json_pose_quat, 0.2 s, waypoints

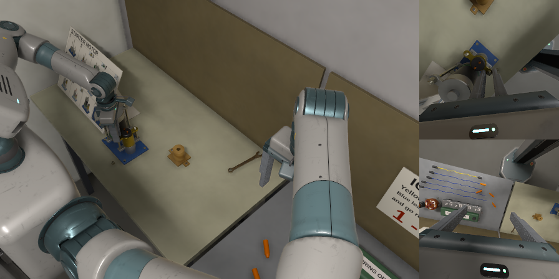R 424 -429 537, 0 0 -100, 0 100 0, 128. L 441 316 127, 0 0 -100, -70 -72 0, 20. Base. Camera 12 -585 1202, 47 45 -76, 69 -72 1
{"right": {"position": [0.424, -0.429, 0.537], "rotation": [0.001, 0.000, -1.000, -0.001], "gripper": 0.128}, "left": {"position": [0.441, 0.316, 0.127], "rotation": [0.000, -0.926, 0.377, 0.000], "gripper": 0.020}, "base": [0.000, 0.000, 0.000]}

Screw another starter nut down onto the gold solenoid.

{"right": {"position": [0.424, -0.428, 0.537]}, "left": {"position": [0.441, 0.316, 0.134], "rotation": [0.000, -0.972, 0.237, 0.000], "gripper": 0.027}}
